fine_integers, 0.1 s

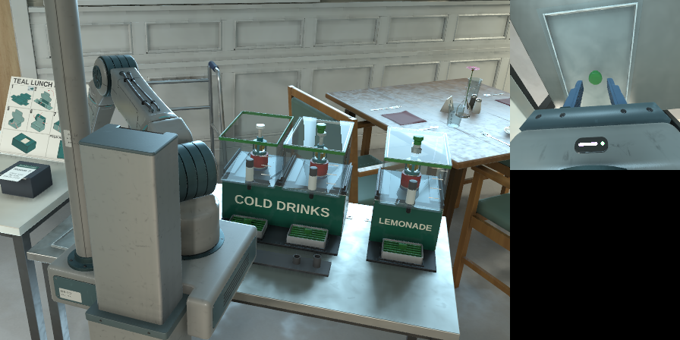R 416 474 772, 0 0 -100, -2 -100 0, 45. Base. Camera -857 -427 1620, 87 26 -42, 30 -95 3
41568,47393,77190,-31383,332,57,4474,0,0,0

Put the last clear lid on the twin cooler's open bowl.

41544,47278,75268,-31394,335,65,4474,0,0,3
